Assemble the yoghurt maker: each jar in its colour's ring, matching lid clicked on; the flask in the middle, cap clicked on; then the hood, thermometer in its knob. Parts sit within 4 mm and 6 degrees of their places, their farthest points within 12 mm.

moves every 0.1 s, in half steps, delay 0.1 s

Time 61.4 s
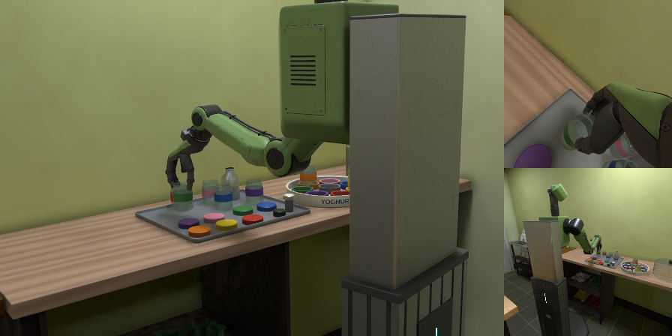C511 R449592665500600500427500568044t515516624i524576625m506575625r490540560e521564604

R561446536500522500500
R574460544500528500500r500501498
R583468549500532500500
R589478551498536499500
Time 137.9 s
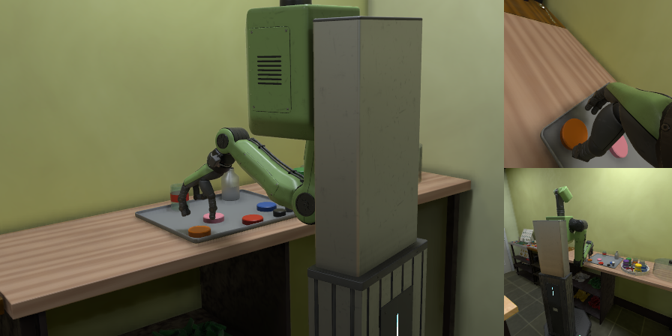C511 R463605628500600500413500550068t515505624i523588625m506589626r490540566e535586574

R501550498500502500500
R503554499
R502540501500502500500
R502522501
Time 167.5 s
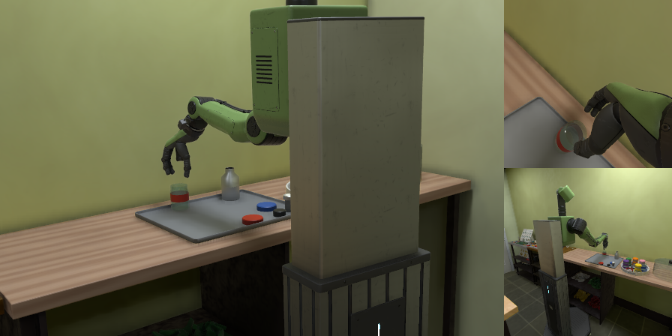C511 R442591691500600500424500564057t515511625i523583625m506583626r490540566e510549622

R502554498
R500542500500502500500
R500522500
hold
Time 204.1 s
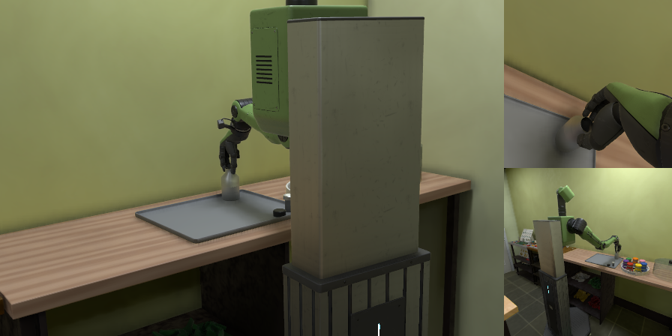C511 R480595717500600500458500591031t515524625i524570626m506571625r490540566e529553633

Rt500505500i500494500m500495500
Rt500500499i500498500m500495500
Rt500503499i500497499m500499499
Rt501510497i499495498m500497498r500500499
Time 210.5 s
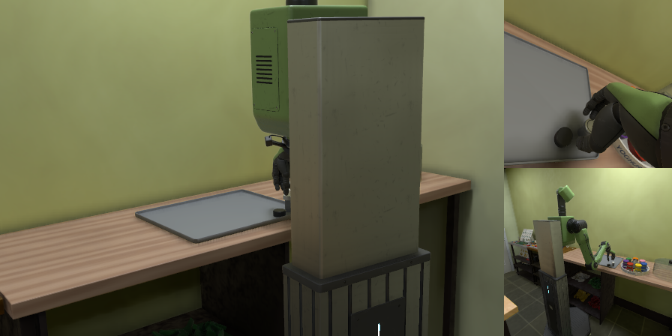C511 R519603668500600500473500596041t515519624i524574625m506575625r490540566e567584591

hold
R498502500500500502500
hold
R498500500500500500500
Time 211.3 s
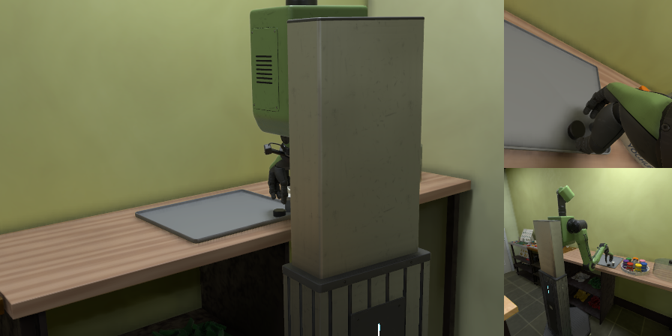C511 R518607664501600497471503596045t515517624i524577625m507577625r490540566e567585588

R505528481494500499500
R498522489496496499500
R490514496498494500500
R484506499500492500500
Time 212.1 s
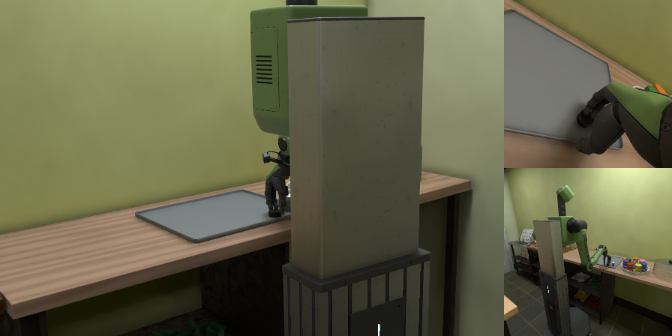C511 R515612660502600494465506594046t515516624i524577625m507577625r490540566e565586584

R492496521508498503500
R494504521508500503500
R495514517506500503500
R496522510504498501500
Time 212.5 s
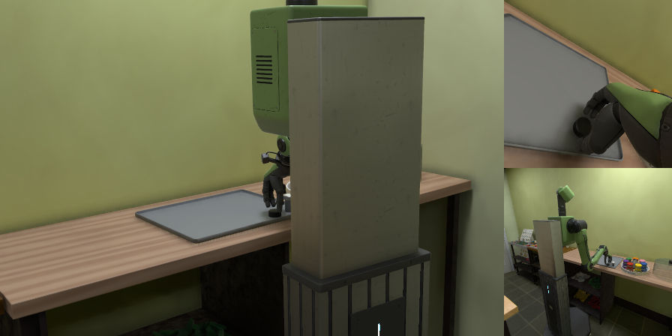C511 R514612664500600499464501593046t515516624i524577625m506577625r490540566e564585586

R499522504
R500514500
R500506498
hold
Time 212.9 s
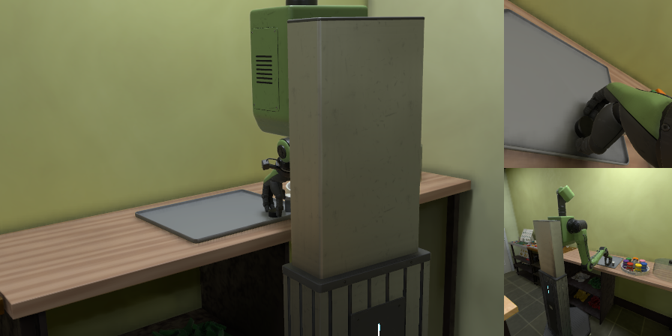C511 R513616665500600500463500593046t515516624i524577625m506577625r490540566e565586585

hold
Rt500505500i500496500m500496500
Rt500506500i500495500m500495500
Ri500495500
Rt500504500i500495500m500495500
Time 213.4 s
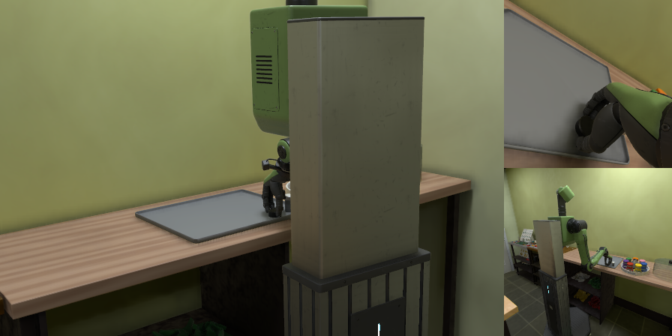C511 R513616665500600500463500593038t515521624i524573625m506574625r490540566e565586585

Rt500504500i500495500m500495500
Rt500504500i500495500
Rt500501500i500499500m500499500
Rt501509498i499497499m500497499r500500499
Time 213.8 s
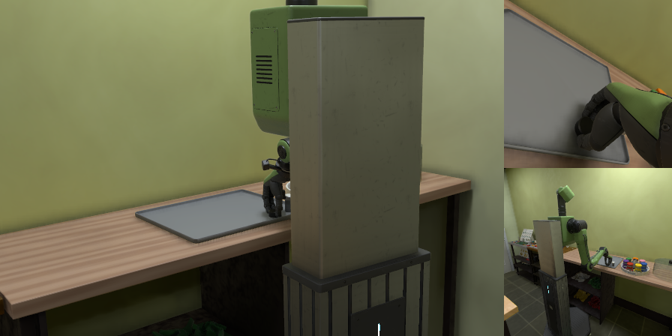C511 R513616665500600500463500593033t515522625i524569626m506570625r490540566e565586585

Rt501517496i499493498m500493498r500500497
Rt502523493i499489497m499490496
R500496500t501521494r500500497
R500480502500502500500t501521494i498488497m499488496r500500497
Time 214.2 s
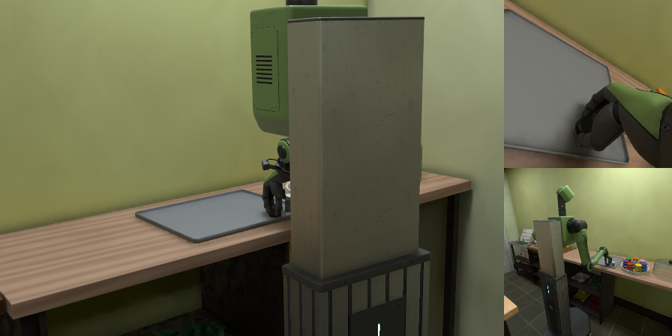C511 R513616665500600500463500593029t515525624i524569625m506570625r490540563e565586585

R503458505500504500500
R512436514500510500500r500501497
R522422528500518500500
R535428544500526500500i499489497r500501497
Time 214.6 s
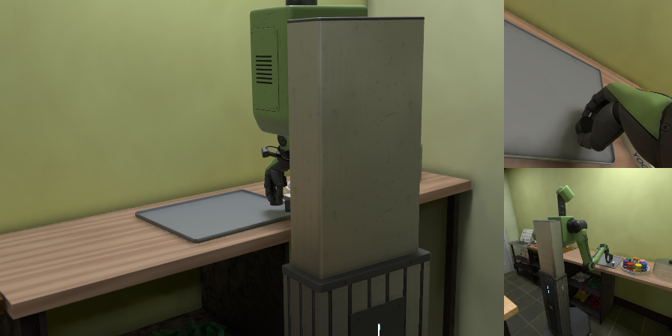C511 R515605667500600500469500595029t515525624i524568625m505569625r490541560e565585589

R547442557500532498500
R554454564500536498500
R557464568500536498500r500501498
R559468569500538498500
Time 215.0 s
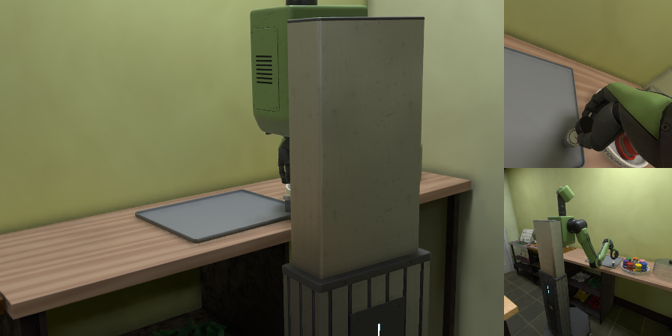C511 R525594680500600500492500600029t515525624i524568625m505569625r490541557e569580603

R559466569500538500500
R561466571500538500500
R565466574500538498500
R566464576500536500500
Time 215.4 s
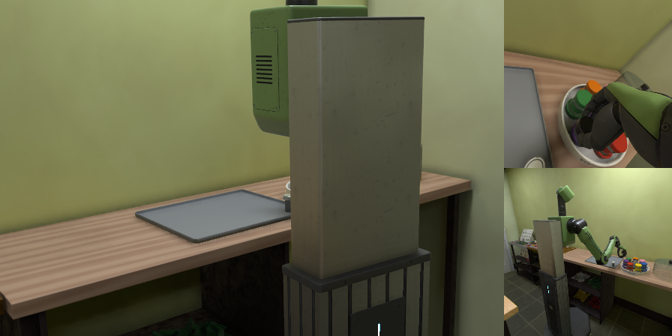C511 R538587695501600499521500598029t515525624i524568625m505569625r490542556e573573617

R568462578502536500500
R568464578502532500500
R568466576502528500500
R558476563502522500500
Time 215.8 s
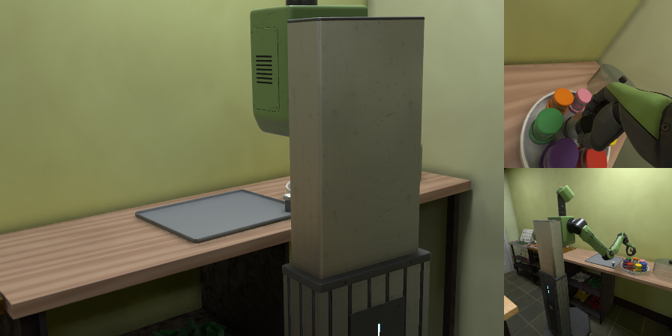C511 R552579712500600499545500589029t515525624i524568625m505569625r490542556e575563630

R543488546502514500500
R522496524
R509496506500502500500
hold
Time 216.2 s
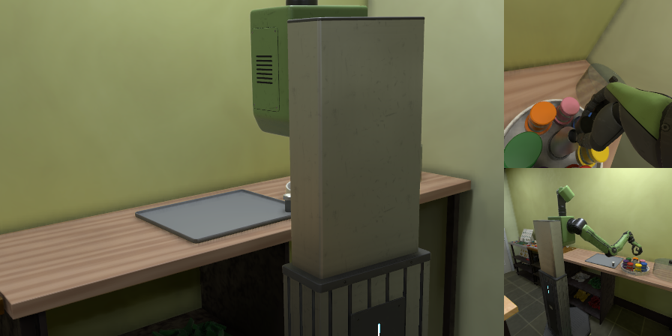C511 R559577721500600500553500585029t515525624i524568625m505569625r490542556e575556636

R500500498
R500504500
R498520498502498500500
R499540496502496500500
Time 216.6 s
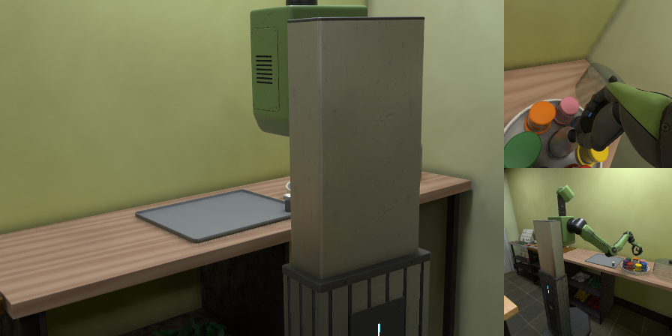C511 R559578720500600500553500585029t515525624i524568625m505569625r490542556e576556635

R499546496500496500500t500521494r500501500
R498544498500496500500
R496538499500496500500
R498530498500496500500
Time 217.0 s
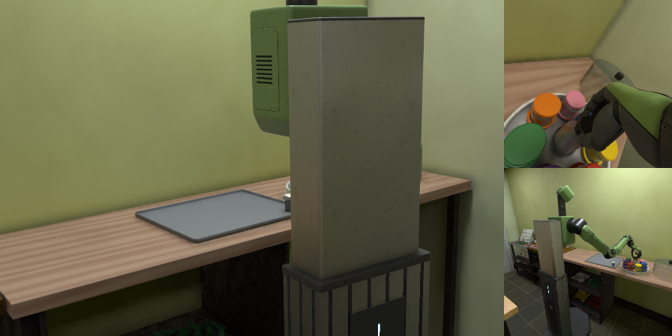C511 R559587720500600500550500586029t514525624i524568625m505570625r490543556e576559633

hold
R500504500
hold
hold
R498502498t500516496i499492498m501492497
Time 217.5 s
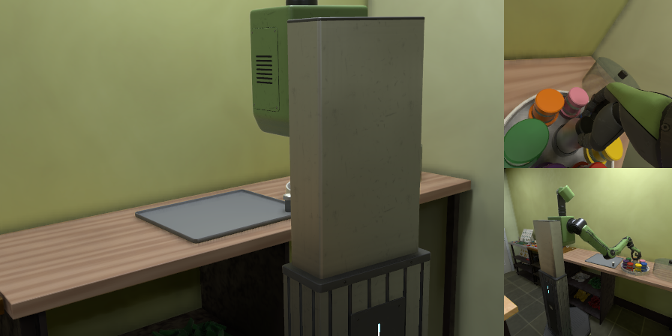C511 R559590720500600500549500587029t514525624i524568625m505570625r490543556e576560632

R498504498t500505499i499497499m500497499
Rt500499500i500501500m500501500
R500498500t500498500i500502500m499502500
R502482500500502500500t500497500i500503500m500503500
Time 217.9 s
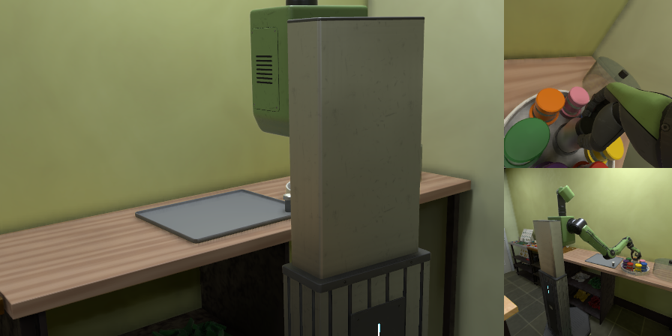C511 R559590720500600500549500587033t514522624i524570625m506571625r490543556e576560631

R504466499500506500500t500496500i500504500m500504500
R502472498t501495500i500506500m500505500r500498504
Rr500497506
Rm501502500r500497507
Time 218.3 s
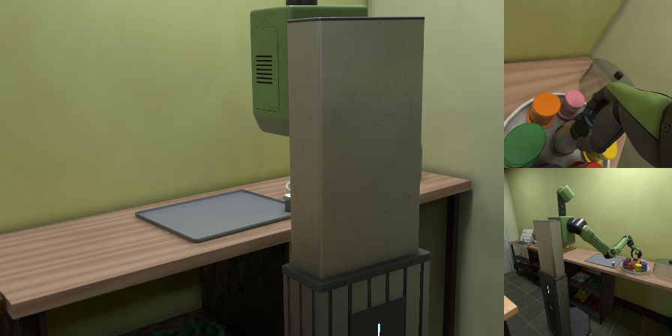C511 R559585719500600500551500586042t515518624i524575625m506576625r490542558e576559633

Rr500499506
Rt500505500i500496500m501496500r500500505
Rm500495500
Rt500505500i500495500m500495500
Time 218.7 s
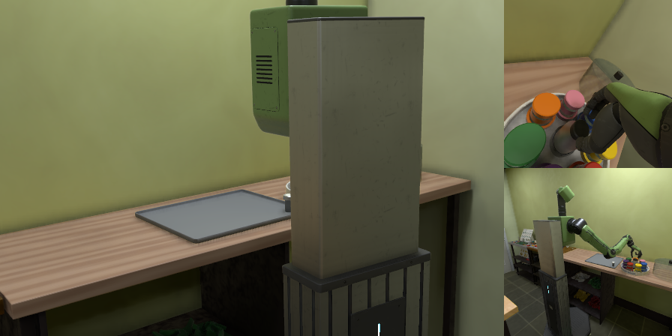C511 R559586719500600500551500586041t515519624i524574625m507575625r490540566e576559633

Rt500504500i500496500m500495500
Rt500504500i500496500m500495500
Ri500496500m500495500
Rt500504500i500496500m500495500
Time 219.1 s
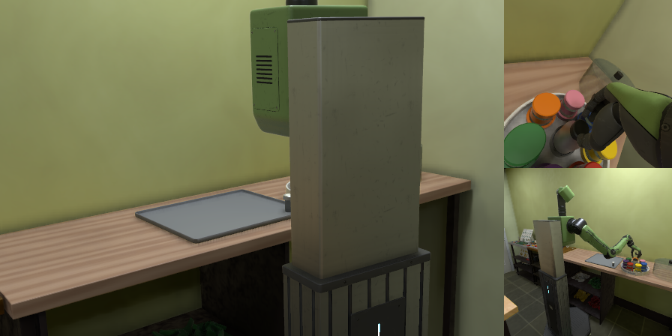C511 R559586719500600500551500586030t515524624i524569625m506569625r490540566e576559633

R500500500t500504500i500496500m500495500
Rt500504500i500496500m500495500
Rt500504500i500495500m500495500
Rt500504500i500495500m500495500
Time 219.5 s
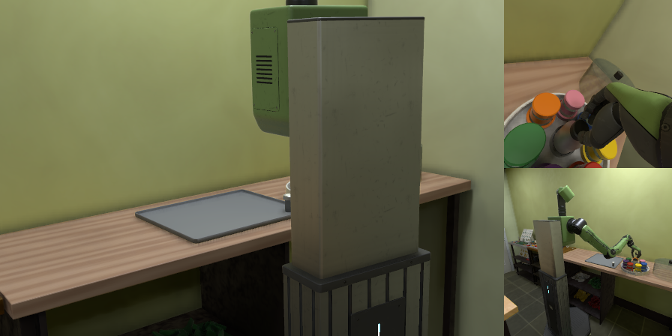C511 R559586720500600500551500586020t515529624i524564625m506563625r490540566e576559633

Rt500504500i500495500m500495500
Rt500504500i500495500m500495500
Rt500504500i500495500m500495500
Rt500504500i499495500m500495500
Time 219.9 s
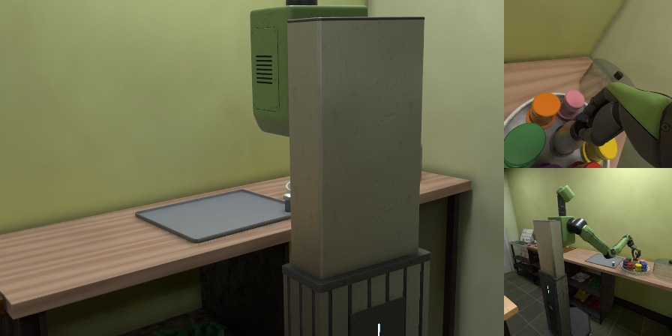C511 R559586720500600500551500586009t515533624i524558625m506556625r490540566e576559633

Rt500505500i499495500m500495500
Rt500505500i500495500
Rt499505500i500496500
R500502500t499505500
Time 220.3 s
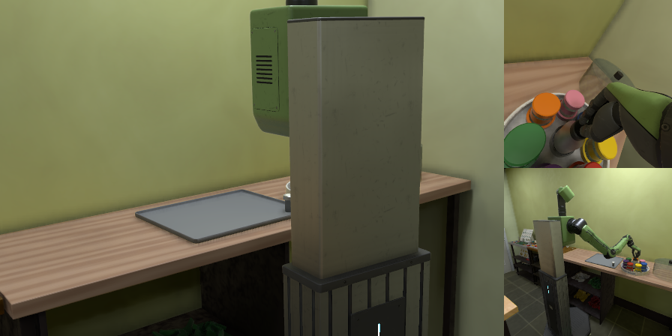C511 R559586720500600500551500586000t516539624i524552626m506551626r490540566e576559633

R500508500t500503499i499498499m500498499r500500499
R500518500t501510497i499495498m499495498r500500498
R500524500500498500500t501510496i499495498m499495497r500500497
R500528498498496500500t501508497r500500497
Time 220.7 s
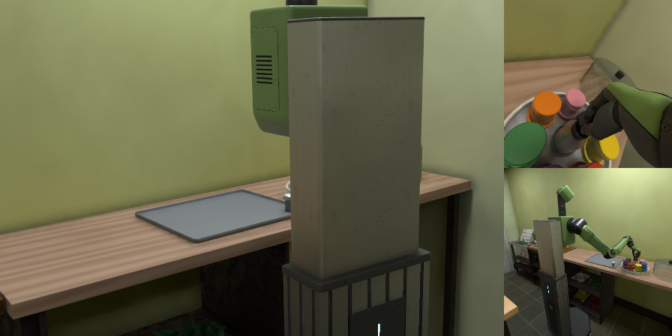C511 R559587720500600501551500586000t515541624i524550625m506550625r490540565e576559632

R502538498t502515494i498493497m500493496r500500497
R504546501498498500500t503519492i497490496m499491495r500500497
R504548501496498499500r500500497
Rr500501497
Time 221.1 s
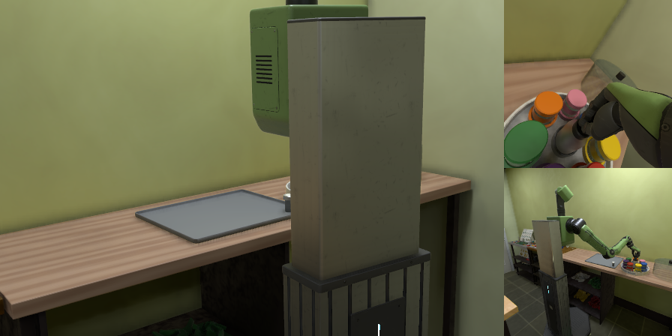C511 R559588719499600503549498587000t514543623i524549625m505549624r490540561e576560632

Rr500501497
hold
R508542501i497492496r500500498
R508518501494504499500t503508496i500502500m502500498r500500501
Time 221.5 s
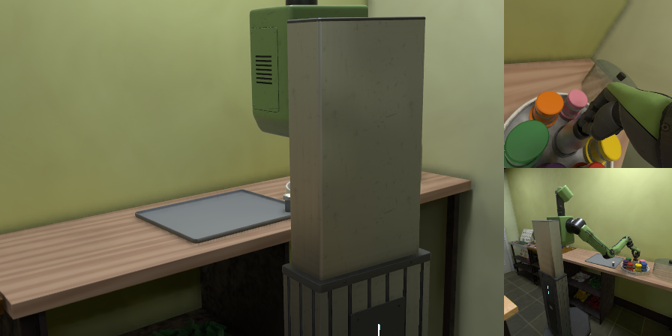C511 R559588719500600502549498587000t513544623i523548625m504548624r490541558e576560632

R506492501494506499500t502488501i502516502m501514501r500499505
R501476496t501474502i501523501m501525502r500499508
R490464488500498500500t500476502m501520501
R467458470500490500500t500484500i499514499m501514500r500500504
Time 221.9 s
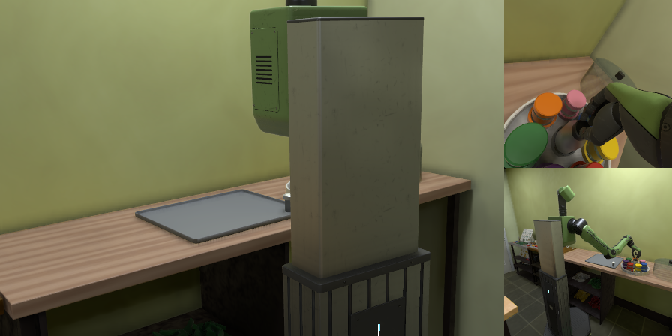C511 R558585719500600500551500586022t515529625i525565626m505566626r490540564e576559633

R446460459500484500500t500494500
R438470457500480500500
R440478461500478500500t500499500
R452488470498480500500
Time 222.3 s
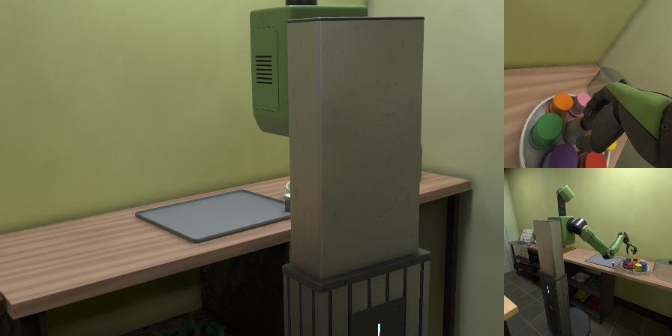C511 R548577711500600500540500592042t515518625i524575625m506575625r490540566e574561631

R467496478498486500500
R482502489
hold
R500502500
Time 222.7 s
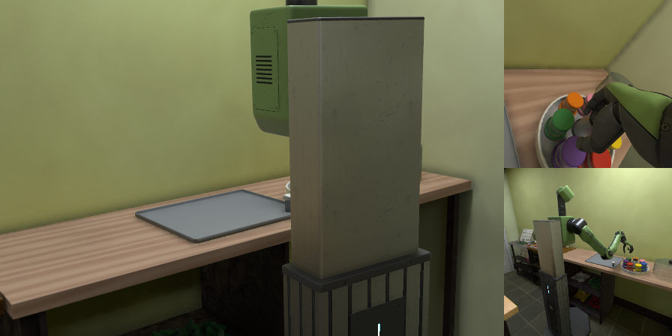C511 R542576707500600500532500595042t515518624i524575625m506575625r490540566e570564630

R500500500
hold
B500500503
B500500509
B500500516
